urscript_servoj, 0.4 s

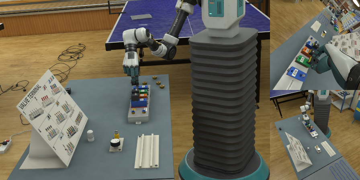R joints 22 16 107 34 -92 -20, 515 -252 129, 1 0 -100, 86 51 1, 22, tips 14 29 124, 23 65 125, 6 66 125, -10 43 56, -22 42 51. Torso joints 372. Base. Camera 2030 822 795, -76 -54 -36, -55 83 -9
servoj([0.3858, 0.2830, 1.8699, 0.5862, -1.6087, -0.3431])
rq_move(197)
set_thumb([0.014, 0.029, 0.124])
set_index([0.023, 0.065, 0.125])
set_middle([0.006, 0.066, 0.125])
set_ring([-0.010, 0.043, 0.056])
set_little([-0.022, 0.042, 0.051])
set_torso([0.372])
set_base([0.000, 0.000, 0.0000])

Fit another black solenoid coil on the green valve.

servoj([0.3916, 0.2690, 1.8663, 0.5730, -1.6132, -0.3468])
rq_move(236)
set_thumb([0.020, 0.062, 0.110])
set_index([0.021, 0.047, 0.120])
set_middle([0.006, 0.048, 0.118])
set_ring([-0.010, 0.043, 0.055])
